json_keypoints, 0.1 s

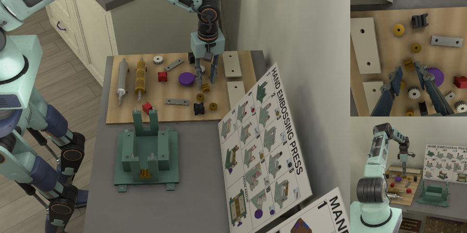R 664 48 65, -1 0 -100, -97 -22 1, 34. Base. Camera 575 -966 1046, -1 65 -76, 100 -2 -3
{"arm": {"points": [664.6, 47.9, 185.2, 689.7, 54.1, 65.0, 637.4, 42.1, 65.4]}, "base": [0.0, 0.0, 0.000]}

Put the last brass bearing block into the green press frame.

{"arm": {"points": [663.1, 47.9, 173.4, 688.1, 54.2, 53.2, 635.8, 42.1, 53.7]}, "base": [0.0, 0.2, 0.000]}
